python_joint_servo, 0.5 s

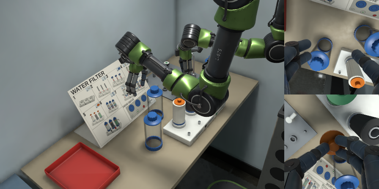R joints -27 -7 110 -34 -85 -119, 428 -109 1010, -3 1 -100, -81 59 3, 8, tips 0 -12 145, 12 14 146, -12 13 147. L joints 0 2 110 35 -100 109, 486 170 1065, 4 9 -100, 17 -98 -8, 66, tips 0 42 146, 12 -41 147, -12 -41 147. Torso joints 833. Base. Camera -190 897 1774, 53 -59 -60, -77 -63 -6
right.servo_j([-0.474, -0.126, 1.917, -0.596, -1.478, -2.082])
right.gripper.move(0.008)
right.move_thumb(0.000, -0.012, 0.145)
right.move_index(0.012, 0.014, 0.146)
right.move_middle(-0.012, 0.013, 0.147)
left.servo_j([-0.003, 0.038, 1.913, 0.609, -1.747, 1.894])
left.gripper.move(0.066)
left.move_thumb(0.000, 0.042, 0.146)
left.move_index(0.012, -0.041, 0.147)
left.move_middle(-0.012, -0.041, 0.147)
torso.move(0.833)
base.move(0.000, 0.000, 0.000)

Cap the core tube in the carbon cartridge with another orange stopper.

right.servo_j([-0.722, -0.226, 2.066, -0.613, -1.555, -2.067])
right.gripper.move(0.000)
right.move_thumb(0.000, -0.004, 0.142)
right.move_index(0.012, 0.008, 0.144)
right.move_middle(-0.012, 0.007, 0.144)
left.servo_j([-0.003, 0.040, 1.911, 0.609, -1.746, 1.893])
left.move_index(0.012, -0.042, 0.147)
